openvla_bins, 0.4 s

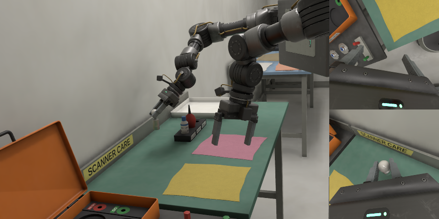R -47 20 1630, -66 75 -4, -31 -22 93, 29. L 202 94 1143, -16 96 22, 89 4 45, 110. Base. Camera 625, -10 -96 -27

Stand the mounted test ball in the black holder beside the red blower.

155 76 167 129 136 129 0 128 128 128 128 128 128 255 128 128 128
